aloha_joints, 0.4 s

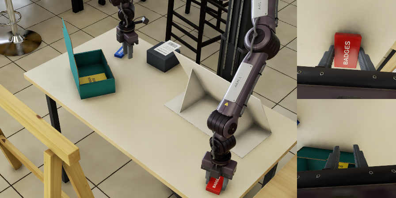R joints 71 41 -105 102 -66 -19 148, 398 -164 143, 0 0 -100, -1 100 0, 30. L joints 49 48 -91 35 -49 9 112, 437 532 13, 0 0 -100, -52 85 0, 49. Torso joints 901. Base. Camera 1158 1254 1240, -40 -65 -65, -85 52 0
[0.852, 0.838, -1.585, 0.606, -0.856, 0.163, 1.955, 0.45, 1.246, 0.723, -1.829, 1.779, -1.149, -0.338, 2.577, 0.27, 0.901, 0.000, 0.000, 0.000]

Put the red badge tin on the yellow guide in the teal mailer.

[0.885, 1.024, -1.506, 1.044, -0.940, -0.038, 2.069, 0.40, 1.246, 0.725, -1.829, 1.780, -1.148, -0.338, 2.575, 0.27, 0.901, 0.000, 0.000, 0.000]
